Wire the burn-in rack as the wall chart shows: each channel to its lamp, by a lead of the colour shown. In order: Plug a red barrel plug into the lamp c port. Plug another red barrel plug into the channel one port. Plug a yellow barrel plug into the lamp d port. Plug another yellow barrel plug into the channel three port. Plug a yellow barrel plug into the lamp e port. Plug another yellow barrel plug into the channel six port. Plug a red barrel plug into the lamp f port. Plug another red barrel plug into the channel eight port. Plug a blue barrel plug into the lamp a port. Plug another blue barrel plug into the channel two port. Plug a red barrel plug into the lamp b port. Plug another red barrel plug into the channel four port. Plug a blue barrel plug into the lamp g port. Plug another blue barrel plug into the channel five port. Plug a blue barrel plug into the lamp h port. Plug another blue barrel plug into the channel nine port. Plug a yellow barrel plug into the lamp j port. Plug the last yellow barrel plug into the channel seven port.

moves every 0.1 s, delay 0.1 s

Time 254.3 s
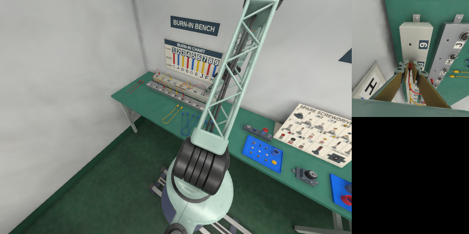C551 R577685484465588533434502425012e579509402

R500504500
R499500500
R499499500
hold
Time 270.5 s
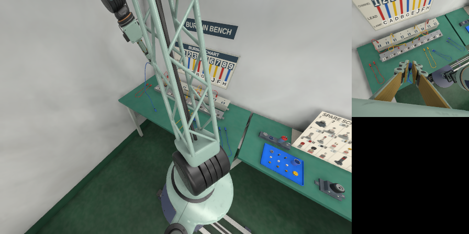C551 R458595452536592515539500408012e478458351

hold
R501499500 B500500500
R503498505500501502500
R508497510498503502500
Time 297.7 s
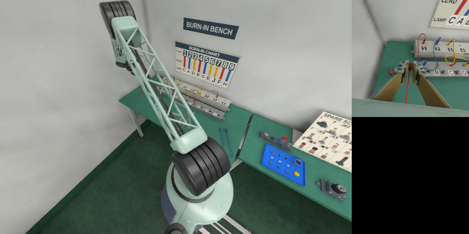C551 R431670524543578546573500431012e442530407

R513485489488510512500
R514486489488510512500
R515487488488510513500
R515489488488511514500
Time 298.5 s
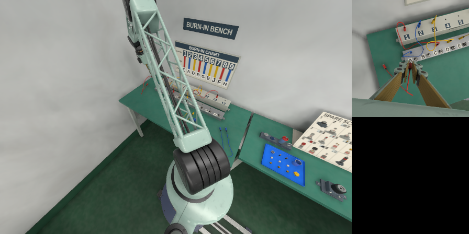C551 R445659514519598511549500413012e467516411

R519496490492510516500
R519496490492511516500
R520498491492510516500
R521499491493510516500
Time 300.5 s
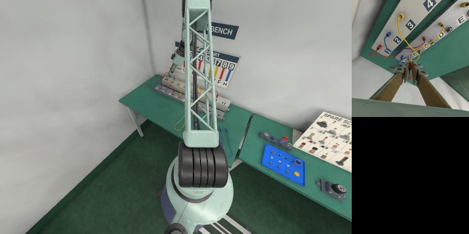C551 R481663513453588497506500400012e520517422

hold
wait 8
R491502501
R481506501
R475516502
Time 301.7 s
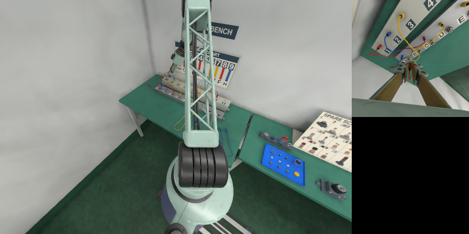C551 R479663514453588497506500400012e518518422

R475526502
R483536501
R494540500
R507540498
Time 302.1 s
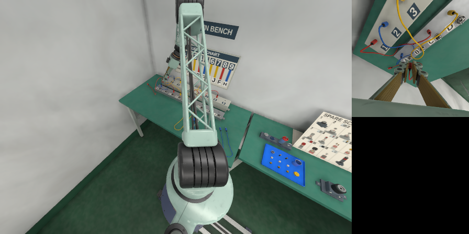C551 R470676514454589496507499400012e513527427

R515536496
R522524494
R524511493
R521504493
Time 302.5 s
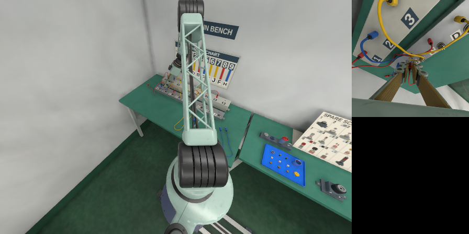C551 R477689512452588497506500400012e519532429

R516502495
R509501497
R505500498
hold
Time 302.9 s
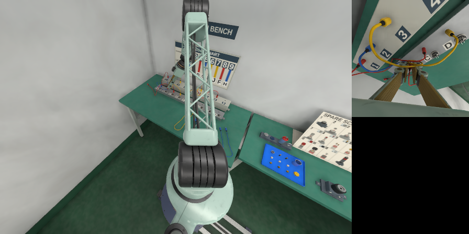C551 R483690510453588498506500400012e521532429

R501500500
R501500500
hold
hold
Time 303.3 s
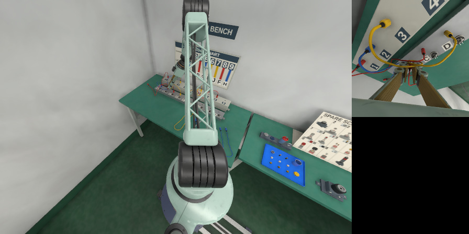C551 R483690510453588497506500400012e522532429

R500503502
R500506504
R499507506
R498504506
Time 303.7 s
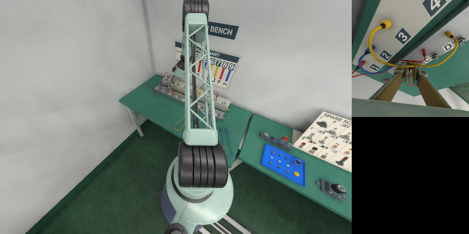C551 R483692512453588497506499400012e521534430

R496501506
R494500507
R492500507
R492500507
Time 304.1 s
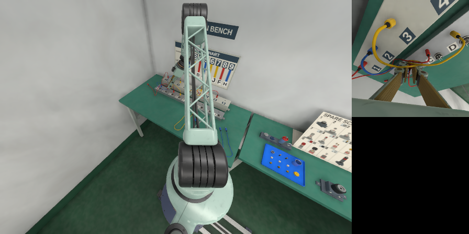C551 R481692515453588497506500400012e520537431

R492500507
R493500507
R496501505
R500501502501501500500
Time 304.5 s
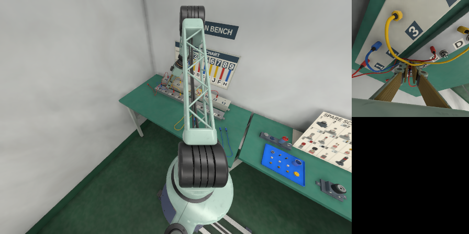C551 R478692517453588497506499400012e518539432

R503500497
R507497493
R508496492
R508495492
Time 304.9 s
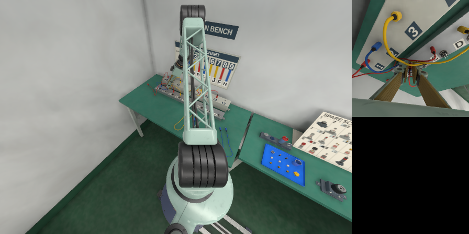C551 R480692515453588498505501400012e520536431

R505496494
R503496497
hold
R500499500499499500500
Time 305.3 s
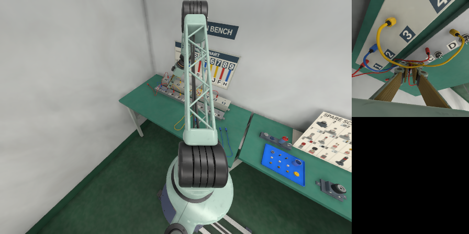C551 R482690513453588498505500400012e521534430

hold
hold
R494500502
R488499504
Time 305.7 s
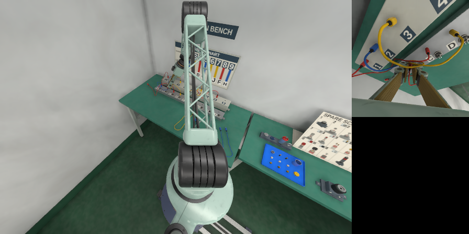C551 R482690514453588497506500400012e520534430

R485499503
R485498500
R489498496
R493499492
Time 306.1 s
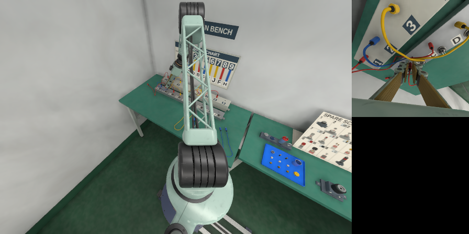C551 R475689514453588497506500400012e516534430

R500499489
R507500490
R514501492
R517502497
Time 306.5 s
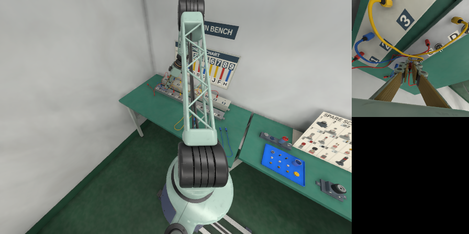C551 R476689510453588498505501400012e518531429

R516504501
R513505503
R508505503
R504503503
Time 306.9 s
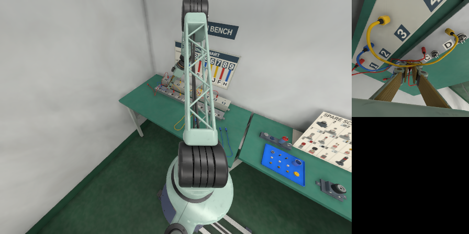C551 R483691510453588497506500400012e522533430

R501502502
hold
hold
hold
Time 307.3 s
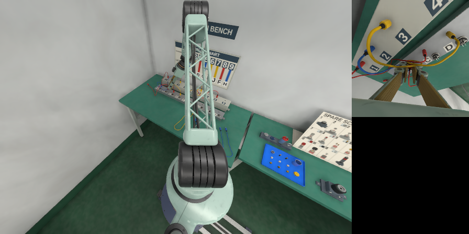C551 R483692511453588497506500400012e522534430

R502501502500504500500
R504502504500508500500
R503502505501508500500
R500501507501507500500
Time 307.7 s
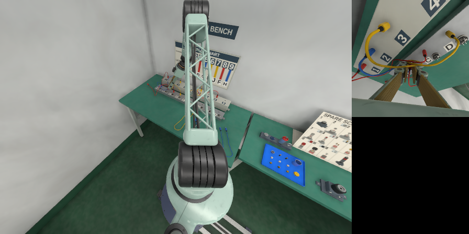C551 R484692512453588501498500400012e522533429

R496500506500505499500
R493500506500503499500
R492500505
R492500505
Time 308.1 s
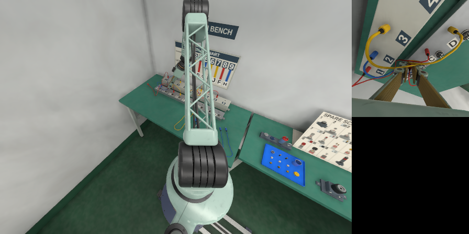C551 R482692515454589504492500400012e520533430

R492500505
R492500505
R492500504
R493500504
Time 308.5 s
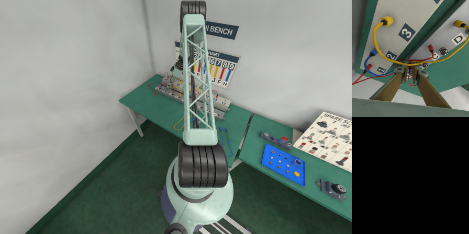C551 R479692517454589504492500400012e518534430

R495500503501501501500
R496500502
R498499501
hold
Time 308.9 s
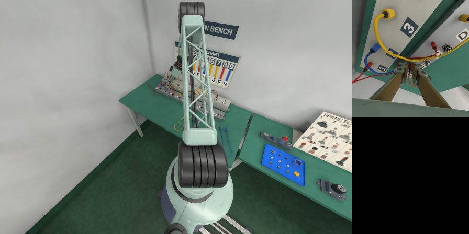C551 R477692518453588505491501400012e517535430

hold
R502499498
R504499495499500500500
R506498493
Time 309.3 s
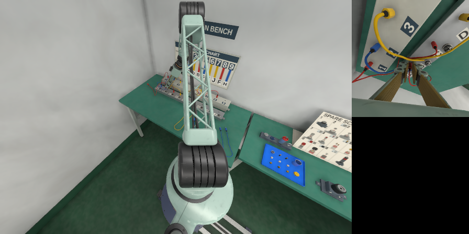C551 R477692517453588505491501400012e518534430

R507499492
R507499492
R506499493
R504499494
